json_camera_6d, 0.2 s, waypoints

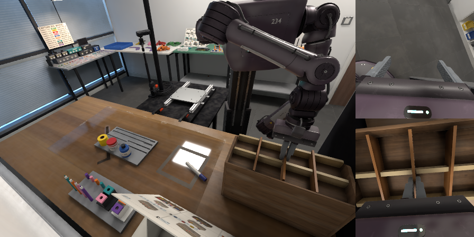R 363 127 551, 2 88 48, -87 -22 45, 5. L 704 132 1138, 75 44 50, 50 13 -86, 110. Base. Camera 1576, -10 -80 -60
{"right": {"position": [0.363, 0.127, 0.551], "rotation": [-0.498, 0.421, -0.758, -0.867, -0.224, 0.445], "gripper": 0.005}, "left": {"position": [0.704, 0.132, 1.138], "rotation": [0.441, -0.890, 0.120, 0.498, 0.131, -0.857], "gripper": 0.110}, "base": [0.000, 0.000, 0.000]}

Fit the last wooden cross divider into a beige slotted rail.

{"right": {"position": [0.363, 0.131, 0.553], "rotation": [-0.499, 0.421, -0.758, -0.867, -0.227, 0.444], "gripper": 0.000}, "left": {"position": [0.704, 0.132, 1.138], "rotation": [0.440, -0.890, 0.119, 0.497, 0.131, -0.858], "gripper": 0.110}, "base": [0.000, 0.000, 0.000]}
